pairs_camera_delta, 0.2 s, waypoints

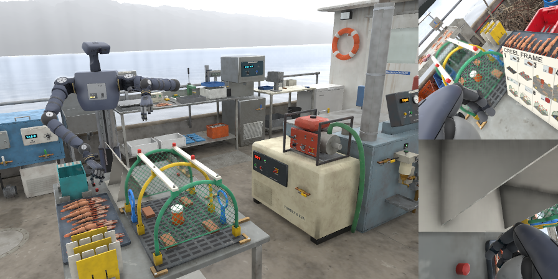R -687 260 1863, -9 99 -14, 97 5 -26, 21, tips 15 22 124, 15 72 125, 6 44 74, -10 40 66, -21 39 59. L -402 -138 1915, 3 96 29, -13 -28 95, 38, tips 15 -21 124, 24 -73 125, 7 -73 125, -10 -40 66, -21 -39 60. Base. Camera 829, -3 -96 -29

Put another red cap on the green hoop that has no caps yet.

R: position x=+0 y=+4 z=+1 rotation rx=+0.0 ry=+0.1 rz=+0.0 grip=+1 thumb thumb_x=+0 thumb_y=+1 thumb_z=+0 index index_x=+0 index_y=+0 index_z=+0 middle middle_x=+0 middle_y=+0 middle_z=+0 ring ring_x=+0 ring_y=+0 ring_z=+0 little little_x=+0 little_y=-1 little_z=-1 | L: position x=+0 y=+0 z=+0 thumb thumb_x=+0 thumb_y=+0 thumb_z=+0 index index_x=+0 index_y=+1 index_z=+0 middle middle_x=+0 middle_y=+0 middle_z=+0 little little_x=+0 little_y=+0 little_z=-1 | base forward=+0 left=+0 turn_left=+0.0
